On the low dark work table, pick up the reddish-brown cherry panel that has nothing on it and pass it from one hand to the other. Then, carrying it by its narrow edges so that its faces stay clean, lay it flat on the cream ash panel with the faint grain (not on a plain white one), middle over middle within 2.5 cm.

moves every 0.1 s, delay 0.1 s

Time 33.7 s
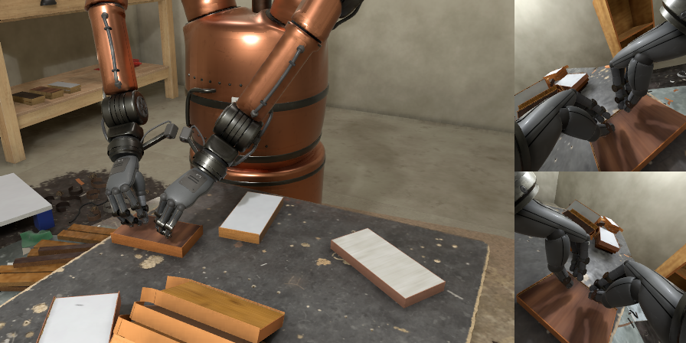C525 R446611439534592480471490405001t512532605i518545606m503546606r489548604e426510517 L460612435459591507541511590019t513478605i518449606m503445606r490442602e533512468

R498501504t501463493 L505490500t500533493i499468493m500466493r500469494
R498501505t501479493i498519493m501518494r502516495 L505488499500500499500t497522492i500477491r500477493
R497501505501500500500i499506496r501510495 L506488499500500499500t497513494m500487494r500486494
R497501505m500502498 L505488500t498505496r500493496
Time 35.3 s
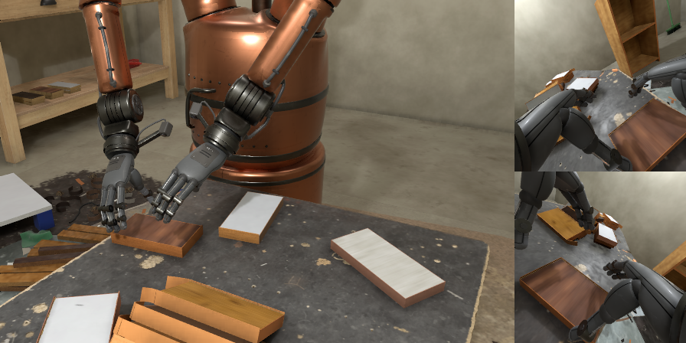C525 R443612445534592481471492405080t513480598i518598599m503598600r489599597e422508519 L466601433462592507542511590081t512522597i518399597m503398598r489398595e536499468

R499500502
hold
hold
R502506502
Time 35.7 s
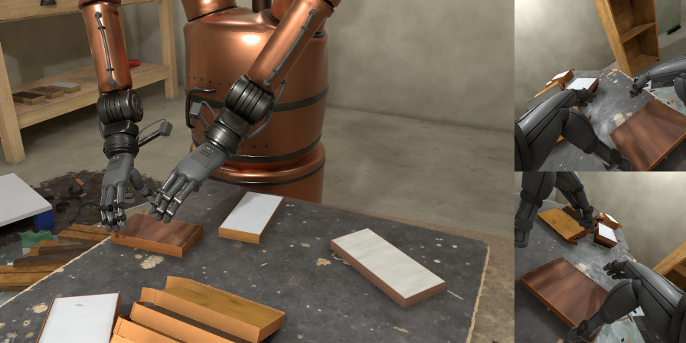C525 R443612445534592481471492405080t513480598i518598599m503598600r489599597e422508519 L466601433462592507542511590081t512522597i518399597m503398598r489398595e536499468

R505512502499500501500
R506514501
R506513500
R505512500
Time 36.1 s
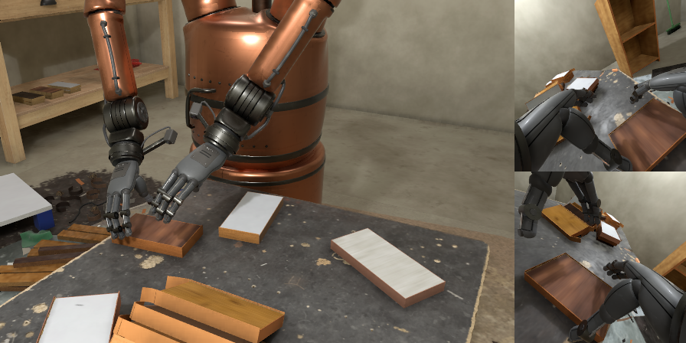C525 R445617445533592481471491405080t513480598i518598599m503598600r489599597e424512518 L466601433462592507542511590081t512522597i518399597m503398598r489398595e536499468

R503510499
R501507499
R499505499
R499502498
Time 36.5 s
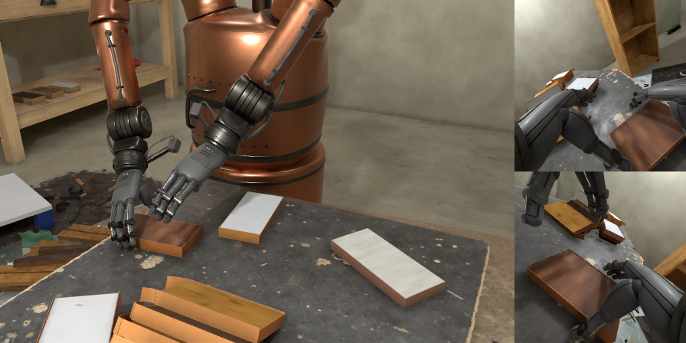C525 R446621445533592481471491405080t513480598i518598599m503598600r489599597e426516518 L466601433462592507542511590081t512522597i518399597m503398598r489398595e536499468

R499500497
R499500499
hold
hold
hold
